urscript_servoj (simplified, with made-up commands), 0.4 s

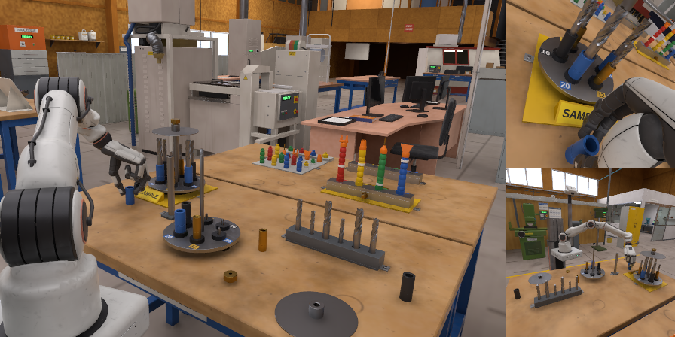R joints -35 57 54 -63 80 73, 754 335 55, 0 0 -100, 70 -71 1, 21, tips 21 42 176, 34 85 178, 9 85 178, -14 58 82, -30 58 75. Torso joints 496. Base. Camera -402 -498 539, 91 30 -28, 32 -95 3
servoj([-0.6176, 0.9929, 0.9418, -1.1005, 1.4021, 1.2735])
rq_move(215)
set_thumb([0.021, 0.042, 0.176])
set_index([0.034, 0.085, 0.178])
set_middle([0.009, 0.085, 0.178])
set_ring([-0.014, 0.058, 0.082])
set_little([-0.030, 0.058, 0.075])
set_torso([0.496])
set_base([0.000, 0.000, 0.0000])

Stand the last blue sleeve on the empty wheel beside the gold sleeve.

servoj([-0.5874, 0.8789, 0.9989, -1.0990, 1.4330, 1.2004])
rq_move(243)
set_thumb([0.023, 0.061, 0.171])
set_index([0.032, 0.076, 0.175])
set_middle([0.008, 0.075, 0.174])
set_ring([-0.015, 0.061, 0.080])
set_little([-0.030, 0.059, 0.073])
